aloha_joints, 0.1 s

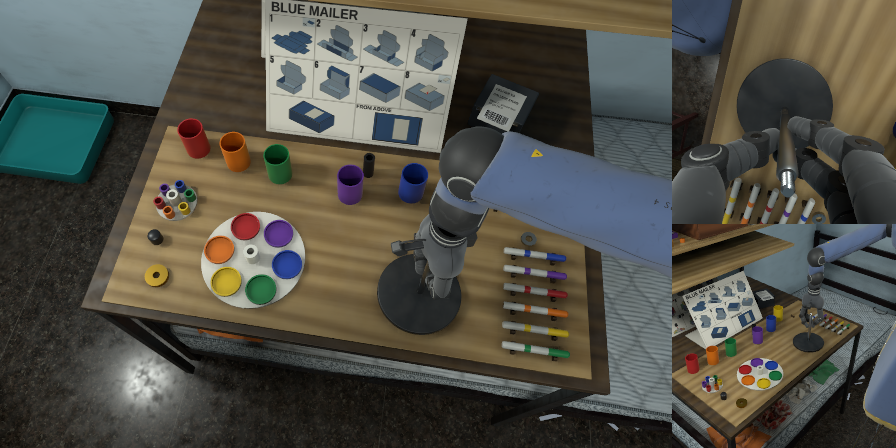R joints 102 60 -115 123 -75 -3 145, 605 -370 913, 0 0 -100, 99 10 0, 0, tips 0 -13 176, 15 13 178, -15 -1 173. Torso joints 729. Base. Camera 268 -207 1797, 44 1 -90, 0 -100 -1
[1.789, 1.054, -2.001, 2.141, -1.316, -0.048, 2.527, 0.00, 0.000, -0.013, 0.176, 0.015, 0.013, 0.178, -0.015, -0.001, 0.173, 0.729, 0.000, 0.000, 0.000]

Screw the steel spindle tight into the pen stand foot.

[1.788, 1.053, -2.000, 2.137, -1.316, -0.046, 2.537, 0.00, 0.000, 0.006, 0.167, 0.015, -0.006, 0.170, -0.015, -0.005, 0.171, 0.729, 0.000, 0.000, 0.000]
